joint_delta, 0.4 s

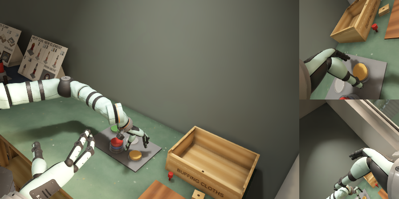R joints 28 63 37 128 -86 44 -114, 438 -258 407, 9 98 15, 96 -12 25, 81, tips 13 -10 103, 18 89 104, 3 90 105. L joints 101 43 -76 78 83 -87 96, 692 94 66, 0 1 -100, -99 -14 0, 77, tips 13 7 104, 17 -81 107, 4 -85 105. Torso joints 132. Base. Camera 481 -625 693, 29 84 -46, 96 -27 10

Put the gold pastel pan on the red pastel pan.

R498497498500500500496500 L496497484498492519500496t500497500i501498499m500503500 T501 B500500500
